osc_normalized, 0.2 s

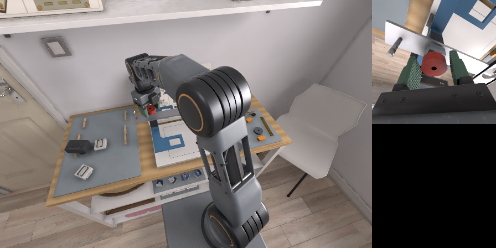R 502 169 280, -1 0 -100, 59 -81 0, 53. Base. Head -15 50. Camera 14 147 737, 62 -17 -77, -26 -97 0

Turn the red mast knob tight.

[0.000, -0.001, 0.000, 0.018, 0.011, 0.649, -0.13, 0.000, 0.000, 0.000, 0.000, 0.000]
